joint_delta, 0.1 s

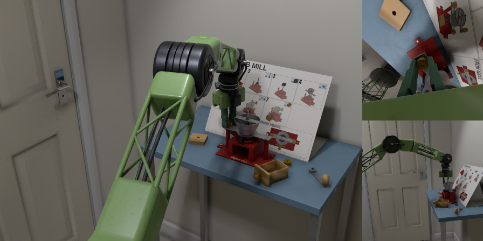R joints -3 54 58 0 68 124, 1087 59 94, 0 0 -100, 86 -50 0, 23. Torso joints 580. Base. Camera -266 -352 832, 82 36 -45, 39 -92 -3

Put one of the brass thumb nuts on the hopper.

R500498505500492687490 B500500500
